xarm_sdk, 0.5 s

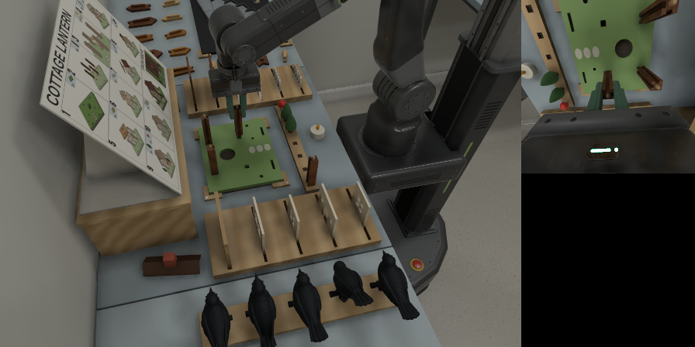R 490 -9 103, 0 0 -100, 100 0 0, 17. Base. Camera 569 724 763, -11 -62 -77, -98 20 -2
arm.set_servo_cartesian([490.2, -8.7, 103.4, -179.9, -0.1, 90.2])
arm.set_gripper_position(134)
base.move(0.0, 0.0, 0.0)

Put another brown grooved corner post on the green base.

arm.set_servo_cartesian([490.6, -10.0, 98.0, -180.0, 0.1, 91.1])
arm.set_gripper_position(0)
base.move(0.1, -0.2, 0.0)
